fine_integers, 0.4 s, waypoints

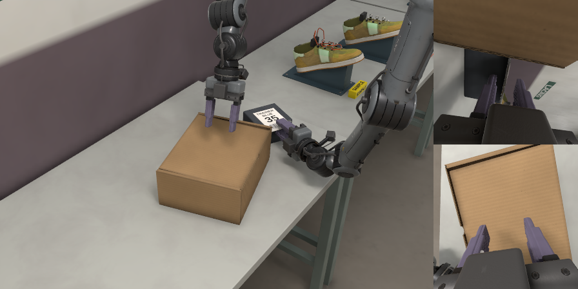R 452 60 193, 11 34 -93, 94 -35 -2, 57. L 267 -101 76, 46 -89 -7, 3 -6 100, 30. Base. Camera 437 1156 930, 2 -81 -59, -100 -2 0
45175,6040,19262,-23782,-16368,-4226,5718,26711,-10060,7583,16013,3920,3664,2988,0,0,0

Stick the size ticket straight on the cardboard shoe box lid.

46712,6090,19405,-23825,-16289,-4525,5718,26866,-10309,7480,16044,3931,3664,2988,-1,-2,-4
